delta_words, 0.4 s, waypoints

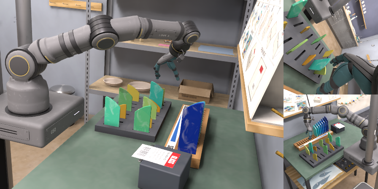R 129 328 1150, 26 94 23, -86 12 50, 74, tips 12 -4 105, 18 83 106, 3 83 105. Base. Camera 498, 3 34 94, 100 -8 0

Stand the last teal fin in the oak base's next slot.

R left 31 down 15 away 19 ccw 20t500500500i500500500m500500500 B500500500
